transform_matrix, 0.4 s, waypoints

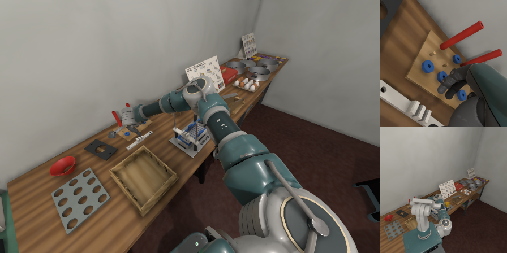R 704 -77 80, 6 -21 -98, 97 25 0, 47, tips 15 16 125, 24 78 125, 6 78 125, -10 40 66, -22 39 60. Base. Head -35 45. Camera 122 -49 625, 58 -40 -71, -57 -82 0
matrix: -0.247 0.967 0.056 0.704 0.944 0.253 -0.212 -0.077 -0.219 0.000 -0.976 0.080; gripper: 0.047; thumb: 0.015 0.016 0.125; index: 0.024 0.078 0.125; middle: 0.006 0.078 0.125; ring: -0.010 0.040 0.066; little: -0.022 0.039 0.060
base: 0.000 0.000 0.000
head: -0.611 0.786

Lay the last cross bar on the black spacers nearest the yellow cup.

matrix: -0.252 0.965 0.066 0.701 0.941 0.261 -0.214 -0.073 -0.224 0.008 -0.975 0.025; little: -0.021 0.039 0.060
